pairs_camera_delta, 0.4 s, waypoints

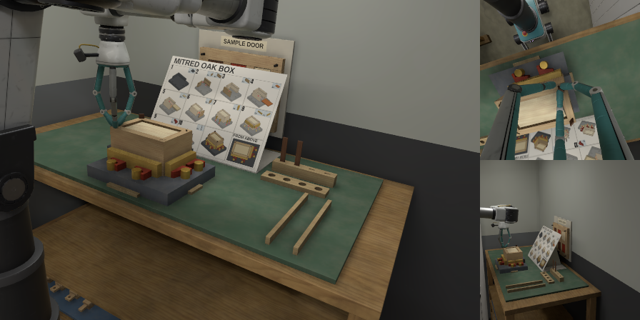R -323 -99 966, -9 92 37, -25 -38 89, 8, tips 0 -17 199, 6 3 200, -6 3 200. Base. Camera 456, 8 -92 -39

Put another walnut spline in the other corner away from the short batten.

position x=+0 y=-1 z=-1 grip=+3 thumb thumb_x=+0 thumb_y=-2 thumb_z=+0 index index_x=+2 index_y=+1 index_z=+0 middle middle_x=+0 middle_y=+1 middle_z=+0 | base forward=+0 left=+0 turn_left=+0.0
